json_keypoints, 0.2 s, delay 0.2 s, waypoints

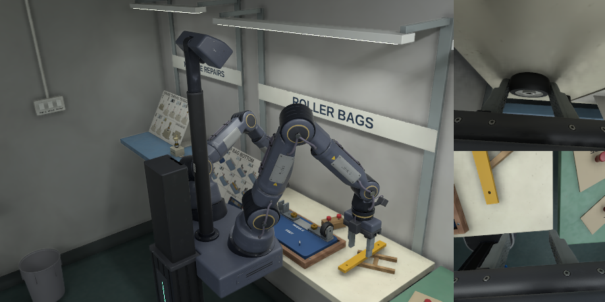R 293 -419 182, 0 0 -100, 0 -100 0, 58. L 568 407 17, 0 71 -71, -100 0 0, 58. Base. Camera -690 -1156 1030, 51 77 -38, 82 -57 -6
{"right": {"points": [292.4, -419.1, 302.3, 292.9, -380.0, 182.4, 293.0, -457.7, 182.3]}, "left": {"points": [568.0, 321.8, 102.0, 528.7, 406.6, 17.2, 606.5, 406.5, 16.8]}, "base": [0.0, 0.0, 0.000]}

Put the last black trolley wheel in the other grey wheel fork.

{"right": {"points": [292.4, -418.3, 302.4, 292.8, -379.8, 182.2, 293.2, -457.6, 182.5]}, "left": {"points": [565.4, 308.5, 144.8, 531.9, 389.3, 55.9, 599.0, 396.6, 63.1]}, "base": [0.5, 0.3, 0.000]}
